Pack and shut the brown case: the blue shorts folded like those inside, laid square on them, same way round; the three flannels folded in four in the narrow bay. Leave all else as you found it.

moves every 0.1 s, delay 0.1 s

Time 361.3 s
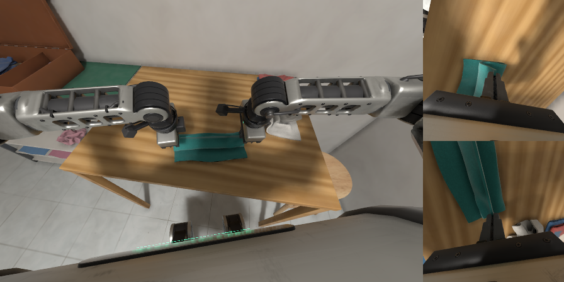C556 R527599326498595530495470595003e600543302 L470599323496595531486469594003e402543288 E492555

R500495507498501499500 L498495506498499501500
R499490512497501499500 L497490512496499501500
R499488515496500499500 L497488515496500500500
R499487516496500499500 L498488516496500500500
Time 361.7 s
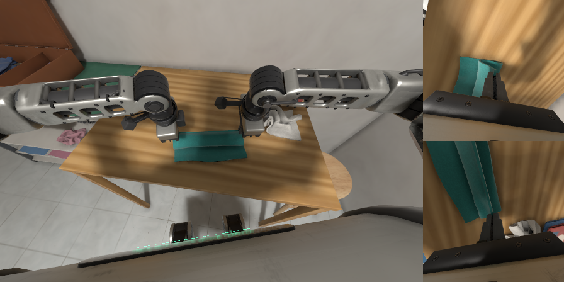C556 R526597328498596527495473596003e598541303 L470597325496596528486472595003e403541289 E492555

R498487516496500499500 L498488516495500500500
R497488515495500499500 L498487515495500500500
R498489514495500499500 L498488514496500500500
R499490514495500499500 L498490514495500500500
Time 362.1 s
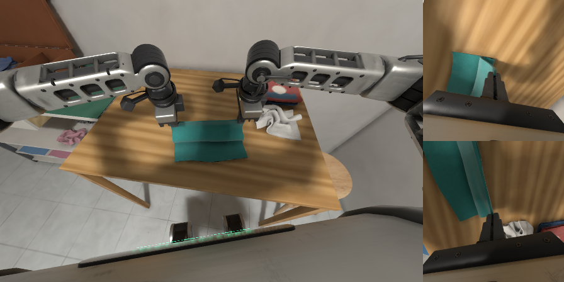C556 R525591336499598519495481598003e595539305 L469591333497598520486479597003e405538291 E492555

R499490514495500499500 L499491514495500499500
R498490513495500499500 L499491514495499499500
R498491513495500500500 L498491513495500499500
R499491512495500500500 L498491512495500500500
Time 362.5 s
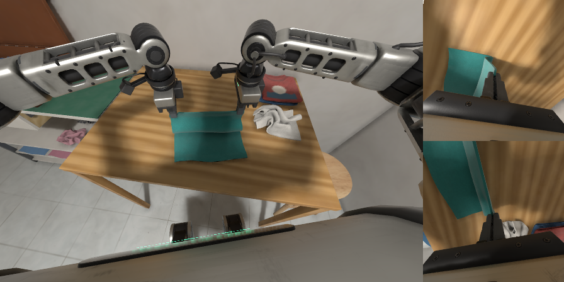C556 R524587341500599513494487599003e591536308 L469587338498599514485486598003e408536293 E492555

R500493506 L499493506
R501497498 L500496498
R501502491502500500500 L500501491502500500500e494498497
R502506487504500500500 L501506487504500500500e491500495
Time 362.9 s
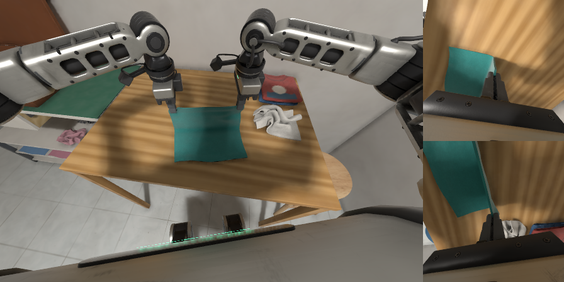C556 R524584343500600509494491599003e589535309 L468584340498599510485490598003e410535295 E492555

R502508485505500500500 L502508485505500501500
R502507486505500500500 L501508485505500501500
R502504491503500500500 L501505491503500501500
hold
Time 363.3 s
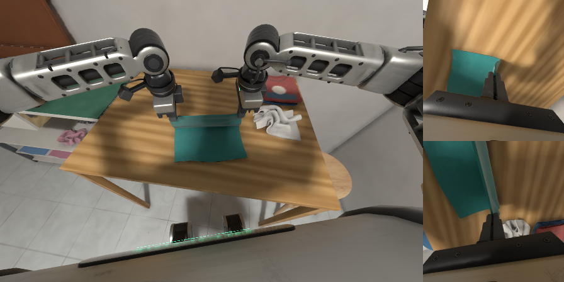C556 R525587337500599517494483598003e593537307 L469588334497598517486482597003e406536292 E492555

R500501500 L500500500500500500500
hold
hold
hold
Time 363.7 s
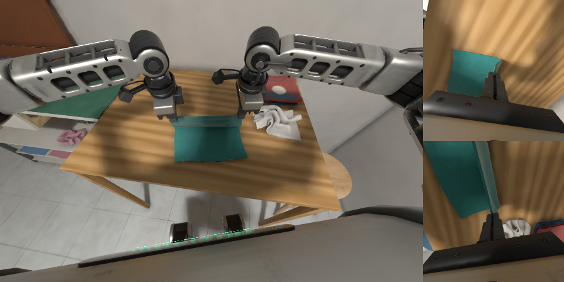C556 R525588337499599517494483598003e594537307 L469588334497598518485482597003e406536292 E492555

hold
hold
hold
hold
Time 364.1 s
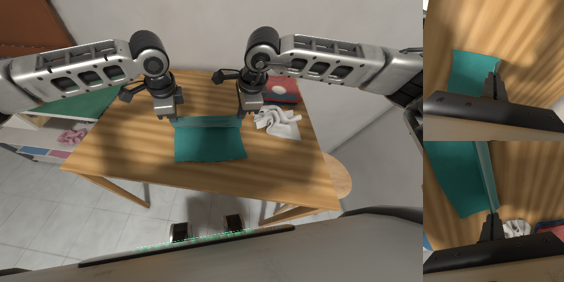C556 R525588337499599517494483598003e594537307 L469588334497598518485482597003e406536292 E492555

hold
hold
hold
R501504495502500500500 L500504495502500501500
R502507490503500500500 L501507490503500501500
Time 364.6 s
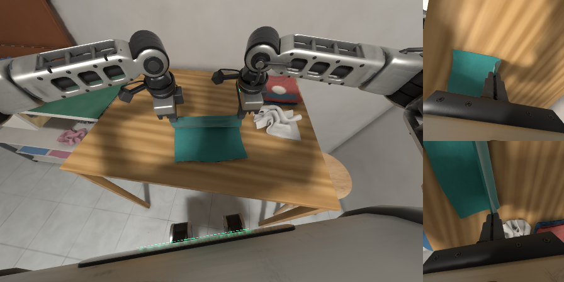C556 R525588337499599517495483598003e594537307 L469588334497598518485482597003e406536292 E492555

R502508488504500500500 L501508487503500500500
R502508489504500500500 L501508488504500500500
R501508489503500500500 L501509488504500501500
R501509488503500500500 L501509488503500501500
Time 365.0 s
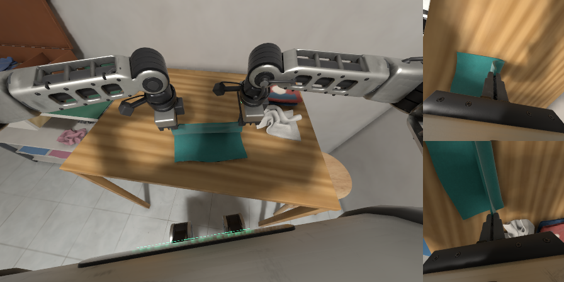C556 R525591332499597523494477597003e596539305 L470591328497597524486476596003e404538291 E492555

R502510488504500500500 L501510489503500501500
R502510489504500500500e504502497 L501511489504500501500
R501511489504500500500 L501511489504500501500
R501511490504500500500 L501511489504500501500
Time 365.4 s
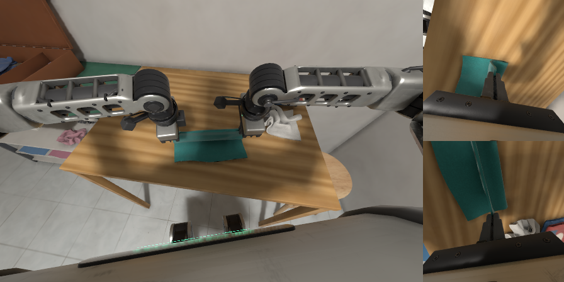C556 R526596327499596528495472596003e598540303 L470596323495596529486471595003e403540290 E492555

R502512489504500501500 L501511489504500500500
R502512489504500501500 L501512489503500500500
R501512489503500500500 L501512489503500501500
R501511490 L501511490
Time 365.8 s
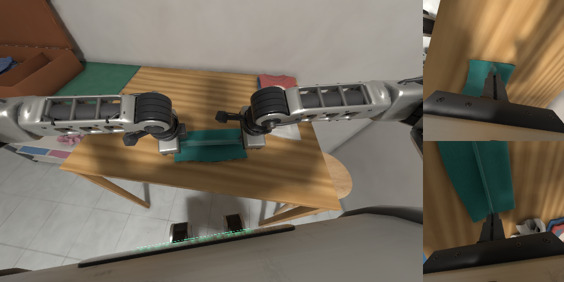C556 R526600322498594533495467594003e599543302 L471600319495594534486466593003e403544288 E492555

R502511491501500500500 L501511490501500500500
R502511491502500500500 L500511490501500500500e501504499
R501511490502500500500 L500511491502500501500
R501510491 L501510491
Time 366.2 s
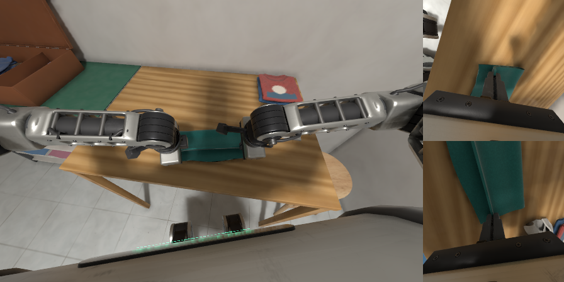C556 R527606317498593536495464593003e600546300 L471606314494593536486463592003e403547288 E492555

R501506495501500500500 L501506494501500500500
L500502498
R500500500
hold
hold
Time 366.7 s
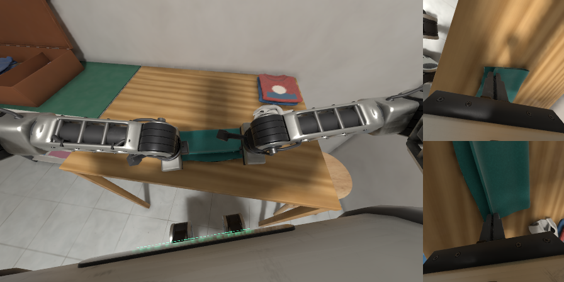C556 R527608316498593537495463593003e600548300 L472608312494593538487462592003e403548288 E492555

R501501498 L500501497
R501502496500500499516 L500502494499500500515
R501501497496500499500 L500501495496500500500
R500500498493500499522 L500500497493499499513
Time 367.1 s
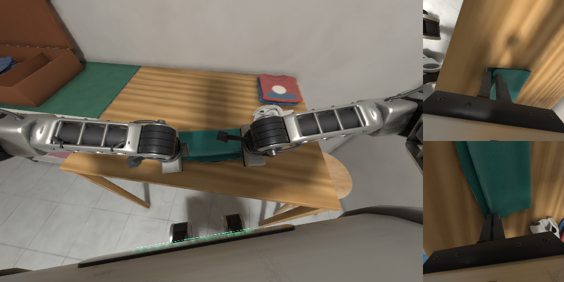C556 R527608315498593536495464593003e600549300 L472608310494593537487463592012e403549287 E492555

R500499496492500500500 L501499496492500499500
R501499493491500500530 L501499494491500499507
R501500493491500499500 L501500493491500498500
R501500493491500499500 L501500492491500498500
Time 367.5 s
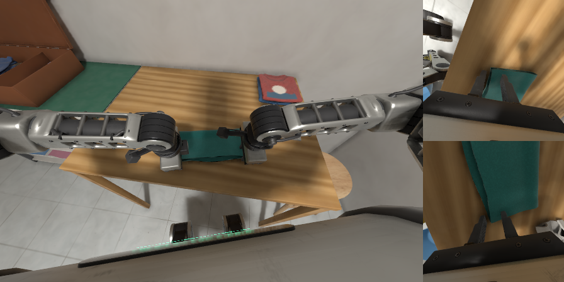C556 R528608312499597523495477597033e600547300 L472608308496597524486476596032e403548287 E492555

R501500490491500500500 L501500490491500499500
R502501487491500500500 L502501487491500499500
R502501486491500499500 L502501486491500499500
R501499487491500499506 L501499487492500499507
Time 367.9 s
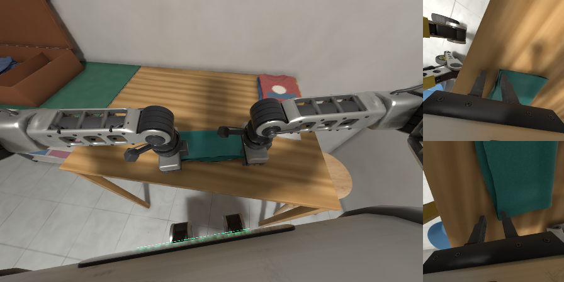C556 R528608307500600509494491599033e600547300 L472609303498599510485490598032e402548287 E492555

R501490491494500500500 L501490491494500499500
R501480495497500500512 L501480495496500499506
R500476497498500500500e500487503 L500476497
R501477498498501499500e500485504 L498477498498500500500
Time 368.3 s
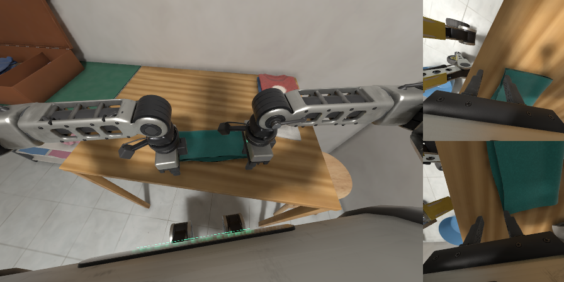C556 R528603304500600501494499600045e600545300 L473603300499600502485498599045e402547287 E492555

R507484502498506500500 L491482504
R514491506499512500504 L483487509499499500500
R517493507500515500500 L478489511
R516493507500515500500 L477489511500498500503
